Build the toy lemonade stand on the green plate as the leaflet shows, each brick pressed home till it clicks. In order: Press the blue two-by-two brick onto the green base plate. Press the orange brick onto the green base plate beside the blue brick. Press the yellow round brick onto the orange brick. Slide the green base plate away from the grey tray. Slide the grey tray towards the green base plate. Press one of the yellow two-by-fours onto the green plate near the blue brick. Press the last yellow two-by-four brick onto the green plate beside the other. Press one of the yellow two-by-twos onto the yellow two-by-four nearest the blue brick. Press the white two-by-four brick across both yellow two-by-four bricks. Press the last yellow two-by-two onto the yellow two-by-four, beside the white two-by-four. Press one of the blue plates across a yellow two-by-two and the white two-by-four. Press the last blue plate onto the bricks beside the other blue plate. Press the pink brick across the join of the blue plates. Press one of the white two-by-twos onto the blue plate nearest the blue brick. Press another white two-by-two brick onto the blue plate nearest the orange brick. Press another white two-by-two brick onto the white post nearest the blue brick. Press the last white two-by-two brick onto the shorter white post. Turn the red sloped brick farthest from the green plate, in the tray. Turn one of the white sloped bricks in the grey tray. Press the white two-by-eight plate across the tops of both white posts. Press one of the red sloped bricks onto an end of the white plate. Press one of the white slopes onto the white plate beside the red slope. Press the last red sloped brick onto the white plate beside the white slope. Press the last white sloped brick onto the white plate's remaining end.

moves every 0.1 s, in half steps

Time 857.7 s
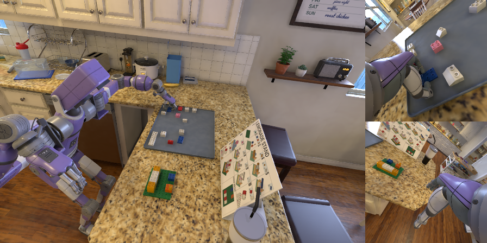C536 R417638349500600500596500472096t515488623i521606624m504606625r487607622e349642327 L490699562500600500401500512015t517475606i517432607m506456567r490460559e393652574

hold
Lm500500497r500499498
L500496500
L500480500m500499498r500499498
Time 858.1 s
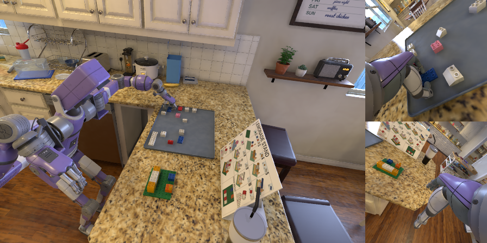C536 R417638350500600500596500472096t515488623i521606624m504606625r487607622e349642327 L490699562499600500401499512015t517475607i517433608m506456564r490459557e393652574

L500460492e503506503
L498446476
L498448448497500500500
L497468418
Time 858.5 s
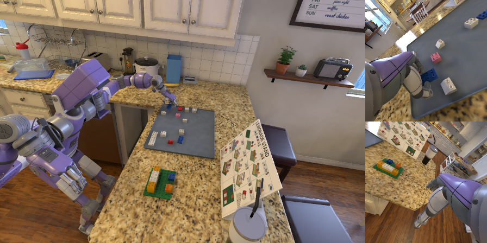C536 R417638350500600500596500472096t515488623i521606624m504606625r487607622e349642327 L490688553500600499401500512016t517475607i517433608m506455563r490458556e394653574

L495482400
L495492394499500501500
L495494391
L494496390497502500500
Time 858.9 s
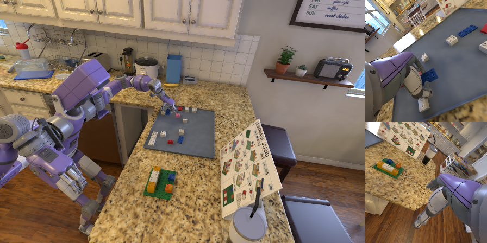C536 R417638350500600500596500472096t515488623i521606624m504606625r487607622e349642327 L489686530499600499401500512016t517475607i517433608m506455563r490458556e401651573

L495496394497502500500
L495498391
L494498393497500500500
L494496393496500501500e571492469
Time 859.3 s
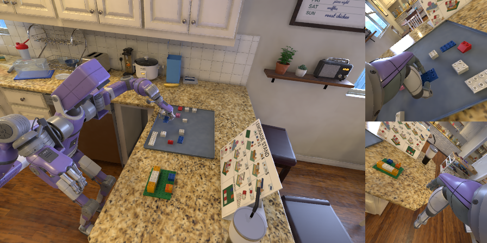C536 R417638350500600500596500472096t515488623i521606624m504606625r487607622e349642327 L487686506499600497401500512016t517475607i517433608m506455563r490458556e413651568

L495496394e575488461
L495496391e579486452
Re501500501 L495496394e576486446
L495496391497502500500e575486439
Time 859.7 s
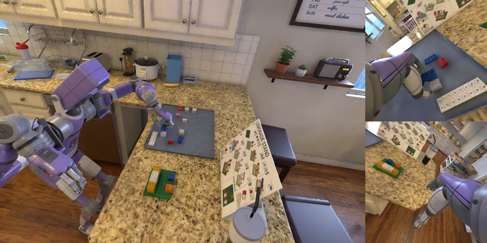C536 R417638350500600500596500472096t515488623i521606624m504606625r487607622e349642327 L486685482499600496401499513016t517475607i517433608m506455563r490458556e430648558

L494496390
L494496393497500500500
L494496393
L497496393e559484412
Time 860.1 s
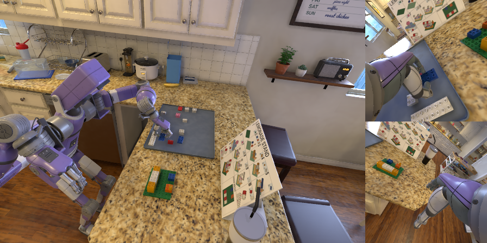C536 R417638350500600500596500472096t515488623i521606624m504606625r487607622e349642327 L485684458498600494401499513016t517475607i517433608m506455563r490458556e445646541

L495496391497502500500
L494496393
L494498390
L495498394499500499500e529486399
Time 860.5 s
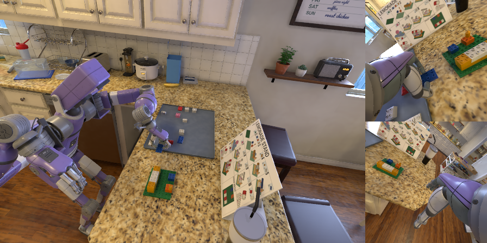C536 R417638350500600500596500472096t515488623i521606624m504606625r487607622e349642327 L484683434498600493401499513016t517475607i517433608m506455563r490458556e455643519

L495498394496500499500
L495496400
L494498407
L495502419
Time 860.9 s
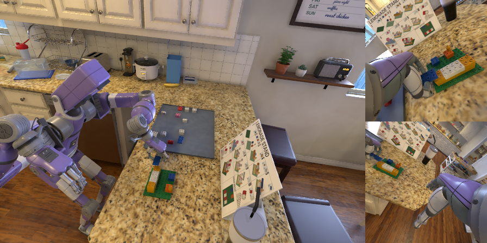C536 R417638350500600500596500472096t515488623i521606624m504606625r487607622e349642327 L483683413498600492401499513016t517475607i517433608m506455563r490458556e459642498

L497506438
L497512455497500500500e497500458
L500514472
L500506489
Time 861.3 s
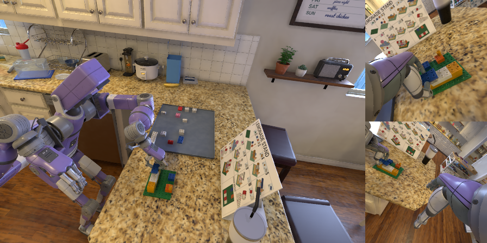C536 R417638350500600500596500472096t515488623i521606624m504606625r487607622e349642327 L482685404498600491401499513016t517475607i517433608m506455563r490458556e458642488

hold
hold
hold
L501506499500502500500
L500512497
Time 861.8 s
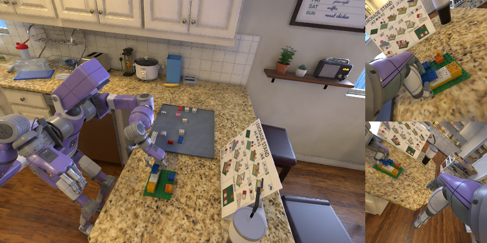C536 R417638350500600500596500472096t515488623i521606624m504606625r487607622e349642327 L482685404498600491401500514016t517475607i517433608m506455563r490458556e458643487

L499516499
L500514500
L501510501
hold
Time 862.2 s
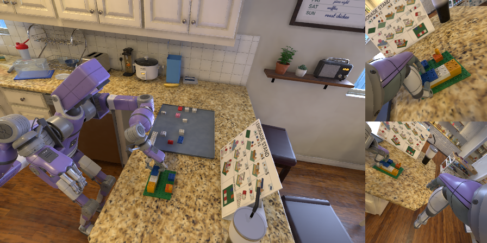C536 R417638350500600500596500472096t515488623i521606624m504606625r487607622e349642327 L482688404498600491401500514016t517475607i517433608m506455563r490458556e458644487

L501502501
L503502500
L504504501
hold
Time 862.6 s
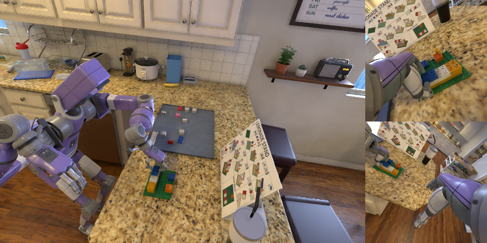C536 R417638350500600500596500472096t515488623i521606624m504606625r487607622e349642327 L483688404498600491401500514016t517475607i517433608m506455563r490458556e458644488

L500504500
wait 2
Lt500496498i501505498
L499502499t500500501i500501500
L499498499t500501500i500499500
L500494500503500500500t500502500i500498500
L499484499511500497500t500503500i500498500
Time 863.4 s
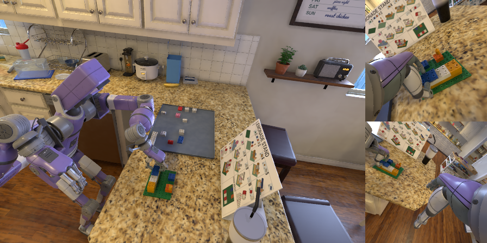C536 R417638350500600500596500472096t515488623i521606624m504606625r487607622e349642327 L483687404498600493401499514018t517476607i517431608m506455563r490458556e458644487

L500476497518500496500t500503500i500497500
L500482497513500499500i499496500m500501505r500501504
Lm500500506r500501505
L500498500m500500506r500501505
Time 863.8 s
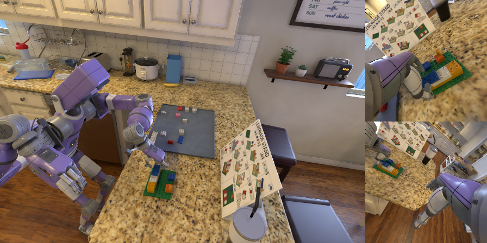C536 R417638350500600500596500472096t515488623i521606624m504606625r487607622e349642327 L483684404500600500401499514022t517479607i516427608m506456568r490459560e457641483

Lm500500506r500501506
Lt500497500i500503500m500501505r500501506
Lt501491500i501509500
Lt501488499i502512500
